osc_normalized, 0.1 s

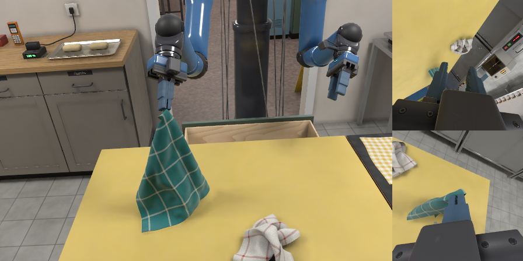R 712 -324 1126, 75 -8 -66, 33 -81 48, 2. L 513 182 1026, 75 -35 -56, 66 26 71, 33. Base. Camera 1492 -210 1547, -84 -4 -54, -1 100 -7

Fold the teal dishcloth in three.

[-0.041, 0.068, 0.071, -0.062, -0.023, 0.088, 0.95, 0.000, 0.000, 0.000, 0.000, 0.000, 0.000, 0.29, 0.000, 0.000, 0.000]
